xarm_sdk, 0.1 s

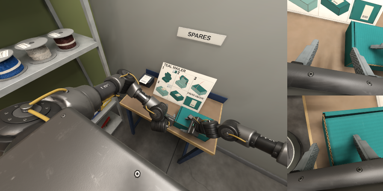R 534 -38 75, 26 51 -82, 95 2 32, 76. L 525 90 129, 81 -2 -59, -3 -100 -1, 70. Base. Camera 115 40 771, 54 34 -77, 53 -85 0
right.set_servo_cartesian([533.8, -37.8, 75.0, 159.0, -28.4, 101.8])
right.set_gripper_position(588)
left.set_servo_cartesian([524.7, 90.5, 129.2, -179.4, -54.1, -2.0])
left.set_gripper_position(541)
base.move(0.0, 0.0, 0.0)

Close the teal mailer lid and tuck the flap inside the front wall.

right.set_servo_cartesian([534.2, -39.0, 90.3, 159.8, -28.8, 101.2])
right.set_gripper_position(586)
left.set_servo_cartesian([537.6, 103.5, 132.8, -182.8, -52.7, 2.2])
